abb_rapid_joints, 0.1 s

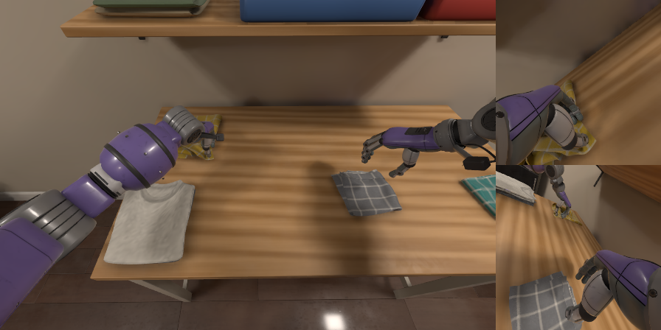R joints 123 77 -120 97 116 -36 -43, 486 -342 903, 1 1 -100, 70 71 2, 54, tips 15 12 124, 21 82 125, 4 82 125, -12 82 121. L joints 69 26 -52 80 24 -63 41, 625 128 817, 3 0 -100, -100 5 -3, 26, tips 14 -25 125, 21 -67 126, 4 -67 125, -12 -67 122. Torso joints 439. Base. Head 0 52. Camera 158 0 1316, 62 0 -78, 0 -100 0
T_ROB_R: MoveAbsJ [123.3,76.7,-119.7,96.6,116.4,-36.3,-43.5], vmax, fine, tool0;
T_ROB_R: g_MoveTo 54.1;
T_ROB_R: Set_thumb [14.7,12.5,124.0];
T_ROB_R: Set_index [20.9,81.6,125.4];
T_ROB_R: Set_middle [3.7,81.6,125.4];
T_ROB_R: Set_ring [-12.2,81.8,121.4];
T_ROB_L: MoveAbsJ [69.3,26.3,-51.9,80.2,24.4,-63.2,40.7], vmax, fine, tool0;
T_ROB_L: g_MoveTo 26.2;
T_ROB_L: Set_thumb [14.4,-25.4,124.9];
T_ROB_L: Set_index [20.9,-66.5,125.6];
T_ROB_L: Set_middle [4.3,-66.6,125.4];
T_ROB_L: Set_ring [-12.2,-67.0,121.8];
Set_torso [439.1];
Set_base [0.0,0.0,0.0];
Set_head [0.1,51.5];

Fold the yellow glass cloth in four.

T_ROB_R: MoveAbsJ [123.3,76.6,-119.7,96.4,116.5,-36.4,-43.5], vmax, fine, tool0;
T_ROB_R: g_MoveTo 54.0;
T_ROB_R: Set_thumb [14.6,11.7,124.0];
T_ROB_R: Set_index [20.8,82.2,125.3];
T_ROB_R: Set_middle [3.7,81.2,124.7];
T_ROB_R: Set_ring [-12.0,81.1,122.0];
T_ROB_L: MoveAbsJ [69.3,26.3,-52.0,79.4,24.9,-62.7,40.1], vmax, fine, tool0;
T_ROB_L: g_MoveTo 26.3;
T_ROB_L: Set_thumb [15.9,-25.8,124.7];
T_ROB_L: Set_index [20.9,-66.6,124.7];
T_ROB_L: Set_middle [4.6,-67.7,125.8];
Set_base [0.0,-0.3,0.0];
